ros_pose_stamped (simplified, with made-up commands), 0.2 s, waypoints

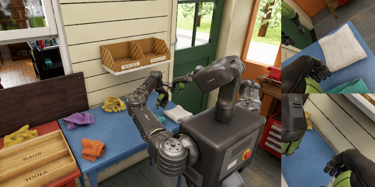R 563 -286 926, 18 9 -98, 89 41 21, 30, tips 15 24 125, 21 69 125, 4 70 125, -13 70 122, -28 72 109. L 517 -123 889, -4 30 -95, -17 94 31, 45, tips 15 -17 124, 21 -76 125, 4 -77 125, -13 -77 122, -27 -79 109. Base. Camera -296 553 1536, 74 -48 -46, -55 -83 -2
right_pose: {position: {x: 0.5631, y: -0.2861, z: 0.9260}, orientation: {x: 0.537, y: 0.837, z: 0.089, w: 0.051}}
right_gripper: {position: 0.0301}
right_thumb: {thumb_x: 0.0147, thumb_y: 0.0244, thumb_z: 0.1246}
right_index: {index_x: 0.0211, index_y: 0.0692, index_z: 0.1252}
right_middle: {middle_x: 0.0037, middle_y: 0.0696, middle_z: 0.1253}
right_ring: {ring_x: -0.0129, ring_y: 0.0702, ring_z: 0.1216}
right_little: {little_x: -0.0280, little_y: 0.0718, little_z: 0.1090}
left_pose: {position: {x: 0.5171, y: -0.1230, z: 0.8892}, orientation: {x: 0.089, y: -0.984, z: -0.154, w: 0.008}}
left_gripper: {position: 0.0449}
left_thumb: {thumb_x: 0.0150, thumb_y: -0.0167, thumb_z: 0.1242}
left_index: {index_x: 0.0210, index_y: -0.0764, index_z: 0.1254}
left_middle: {middle_x: 0.0039, middle_y: -0.0767, middle_z: 0.1252}
left_ring: {ring_x: -0.0127, ring_y: -0.0774, ring_z: 0.1221}
left_little: {little_x: -0.0271, little_y: -0.0795, little_z: 0.1090}
base: {forward: 0.0000, left: 0.0000, turn_left: 0.000}

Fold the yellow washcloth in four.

right_pose: {position: {x: 0.5628, y: -0.2868, z: 0.9249}, orientation: {x: 0.538, y: 0.837, z: 0.089, w: 0.051}}
right_gripper: {position: 0.0302}
right_thumb: {thumb_x: 0.0149, thumb_y: 0.0242, thumb_z: 0.1246}
right_index: {index_x: 0.0211, index_y: 0.0697, index_z: 0.1252}
right_middle: {middle_x: 0.0037, middle_y: 0.0697, middle_z: 0.1253}
right_ring: {ring_x: -0.0129, ring_y: 0.0703, ring_z: 0.1215}
right_little: {little_x: -0.0279, little_y: 0.0720, little_z: 0.1090}
left_pose: {position: {x: 0.5150, y: -0.1240, z: 0.8974}, orientation: {x: 0.102, y: -0.986, z: -0.134, w: 0.011}}
left_gripper: {position: 0.0450}
left_thumb: {thumb_x: 0.0151, thumb_y: -0.0165, thumb_z: 0.1242}
left_index: {index_x: 0.0209, index_y: -0.0765, index_z: 0.1253}
left_middle: {middle_x: 0.0040, middle_y: -0.0765, middle_z: 0.1251}
left_ring: {ring_x: -0.0126, ring_y: -0.0775, ring_z: 0.1221}
left_little: {little_x: -0.0272, little_y: -0.0796, little_z: 0.1089}
base: {forward: 0.0000, left: -0.0002, turn_left: 0.000}
